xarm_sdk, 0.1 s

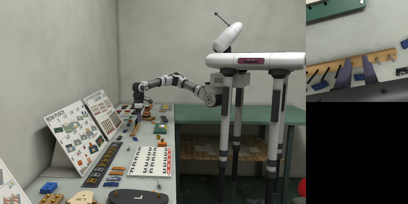R 668 266 84, -1 0 -100, -48 88 0, 22. Base. Camera -300 1601 516, 53 -83 -18, -84 -54 -1
arm.set_servo_cartesian([668.2, 266.2, 84.2, 179.7, -0.5, -151.5])
arm.set_gripper_position(172)
base.move(0.0, 0.0, 0.0)

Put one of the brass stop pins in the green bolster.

arm.set_servo_cartesian([687.8, 287.6, 78.8, 179.8, 0.0, -151.5])
base.move(-0.1, 0.0, 0.0)
